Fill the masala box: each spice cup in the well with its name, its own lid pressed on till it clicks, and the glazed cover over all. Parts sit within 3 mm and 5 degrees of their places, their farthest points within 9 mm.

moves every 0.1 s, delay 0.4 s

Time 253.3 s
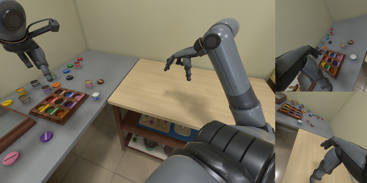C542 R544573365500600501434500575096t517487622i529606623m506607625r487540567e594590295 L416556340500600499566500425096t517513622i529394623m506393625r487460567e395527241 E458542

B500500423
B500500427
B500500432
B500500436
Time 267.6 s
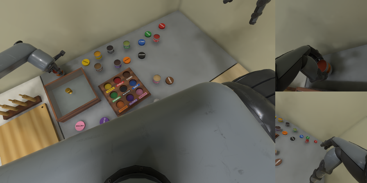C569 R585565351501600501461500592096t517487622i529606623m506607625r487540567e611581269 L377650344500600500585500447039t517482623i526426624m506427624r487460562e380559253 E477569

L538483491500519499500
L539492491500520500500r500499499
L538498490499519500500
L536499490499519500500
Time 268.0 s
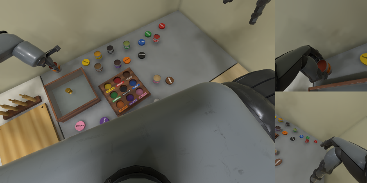C569 R585564351501600501461500592096t517487622i529606623m506607625r487540567e610581269 L386635341500600500570500429039t517482624i526426624m506427625r487460559e375550247 E477569

L535500489500519500500r500499499
L534500488500519499500
L532500487500519499500
L531500486500519500500
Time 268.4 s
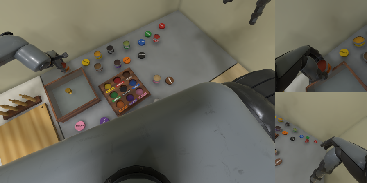C569 R585565351501600501461500592096t517487622i529606623m506607625r487540567e610581269 L402632337500600500546500411039t517482624i526426624m506427625r487459558e374547243 E477569

L531500485500519500500
L531500485499519500500
L530500484499519500500
L529500484500519499500
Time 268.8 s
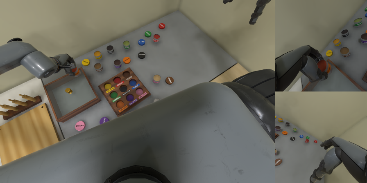C569 R585564351501600501461500592096t517487622i529606623m506607625r487540567e610581269 L417632331500600500519501402039t517482624i526426624m506427625r487458557e373546241 E477569

L529500482500519499500
L529500482500519500500
L529500481500519500500
L530500480500519500500
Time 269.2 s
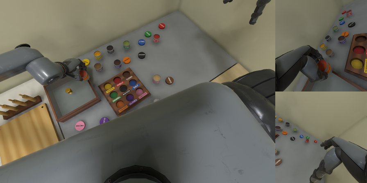C569 R585565351501600501461500592096t517487622i529606623m506607625r487540567e610581269 L430632324500600500490500401039t517482624i526426624m506427625r487458557e373545240 E477569

L530500479499519500500
L530500478499519500500
L531500476500519499500
L533501475500519499500
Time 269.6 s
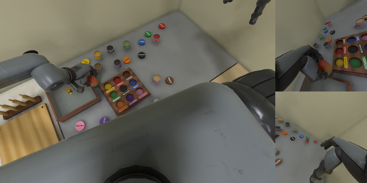C569 R585564351501600501461500592096t517487622i529606623m506607625r487540567e610581269 L443632316500600501462500408039t517482624i526426624m506427625r487458557e373544241 E477569

L535501474499519500500e506500517
L537502474499518500500e508493526
L535507475500516500500e512494530
L530512478500514500500e513497530
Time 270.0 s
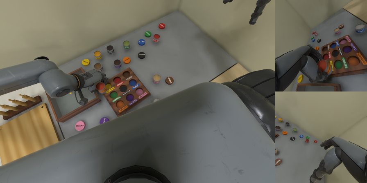C569 R585564351501600501461500592096t517487622i529606623m506607625r487540567e610581269 L456633305500600500437500422039t517482624i526426624m506427625r487458557e374544244 E477569

L520514485500509500500e511500524
L509514493500504500500e509501517
L503513497e506502511
L500511499e504502507
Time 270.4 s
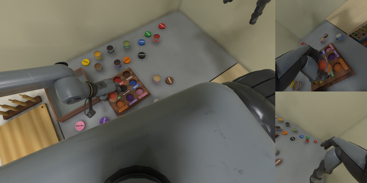C569 R585564351501600501461500592096t517487622i529606623m506607625r487540567e610581269 L471635294500600500420500441039t517482624i526426624m506427625r487458557e378543256 E477569

L499508499e501502503
L500505500e501502502
L501502500e500501501
L500501500e500501500
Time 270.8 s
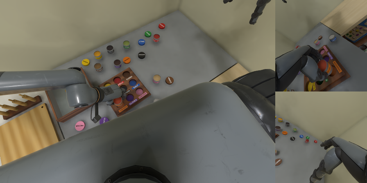C569 R585565351501600501461500592096t517487622i529606623m506607625r487540567e611581269 L473642292500600500418500443039t517482624i526426624m506427625r487458557e382544262 E477569

Le501503499
hold
hold
hold
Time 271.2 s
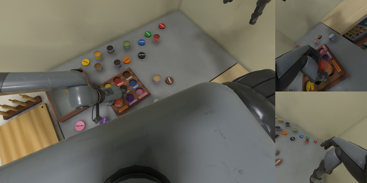C569 R585565351501600501461500592096t517487622i529606623m506607625r487540567e610581269 L473643292500600500418500443039t517482624i526426624m506427625r487458557e382544262 E477569

L502504499
L503508499500500499500
L502510499
L500509500
L499508500
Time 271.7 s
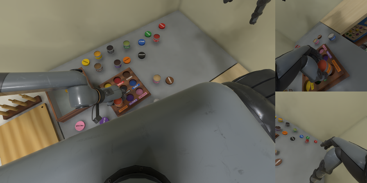C569 R585564351501600501461500592096t517487622i529606623m506607625r487540567e610581269 L473643292500600500418500443039t517482624i526426624m506427625r487458557e382545262 E477569

L500507500
L500508500
L500509500
L500508500
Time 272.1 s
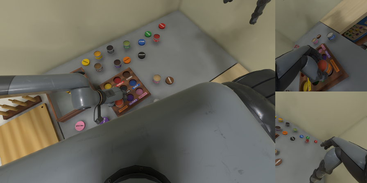C569 R585564351501600501461500592096t517487622i529606623m506607625r487540567e611581269 L474647292501600500418501443039t517482624i526426624m506427625r487458557e382549262 E477569

L500506500
hold
hold
Lt501491499i500505500m500504499r500499500
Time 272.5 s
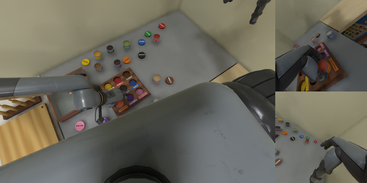C569 R585564351501600501461500592096t517487622i529606623m506607625r487540567e610581269 L474651292501600500418501443039t517482624i526426624m506427625r487458557e383552262 E477569

Lt500497500i500502500m500501500r500499500
L499500500t500501500i500499500m500499500r500501500
L499498500i500500499m500500499r500501500
L500490501i500499500m500499500
L500480505t500501500i500499500m500499500
L498473518500496500500t500504500i500495500m500495500
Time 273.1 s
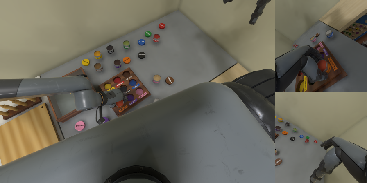C569 R585564351501600501461500592096t517487622i529606623m506607625r487540567e610581269 L474652292501600500418501443040t517483624i526426625m506427625r486457557e383552262 E477569

L497472531500492500500t500506500i501493500m500491500r500501504
L496480544500488500500r500502506
L495489551500485500500r500501508
L493496554500484500500
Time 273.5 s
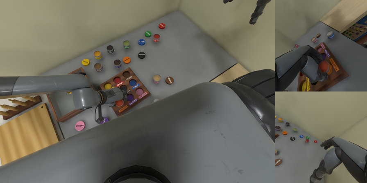C569 R585564351501600501461500592096t517487622i529606623m506607625r487540567e611581269 L474646294501600500418501443043t517484624i526424625m506425625r487458557e383546263 E477569

L493499554500483500500r500500504
L493499554500482500500
L494499554501483500500
L494500554501484500500
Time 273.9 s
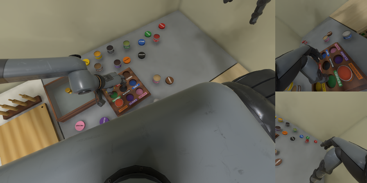C569 R585564351501600501461500592096t517487622i529606623m506607625r487540567e610581269 L472639313500600500431500428056t517489624i527418625m506417625r487460564e386543268 E477569

L494501552501485500500
L494503547501487500500
L495505539501491500500
L497507527501495500500
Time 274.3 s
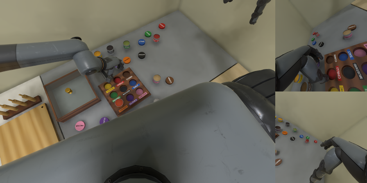C569 R585564351501600501461500592096t517487622i529606623m506607625r487540567e610581269 L469639337500600500451500413056t517490624i527417625m506417625r487460566e393547276 E477569

L498508516501497500500
L498508507
L499507501
L500505499
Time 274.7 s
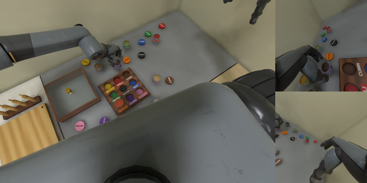C569 R585564351501600501461500592096t517487622i529606623m506607625r487540567e610581269 L467640356500600500466500406056t517490624i527417625m506417625r487460566e400551281 E477569

hold
hold
L500509499
L499517499
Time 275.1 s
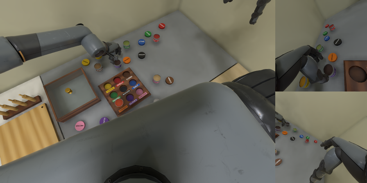C569 R585564351501600501461500592096t517487622i529606623m506607625r487540567e610581269 L467643359500600500468500405056t517490624i527417625m506417625r487460566e402553282 E477569

L499520499
L500519500t500497500i500503500m500503500
L500517500t500495500i500505500m500505500
L500514500t500495500m500505500
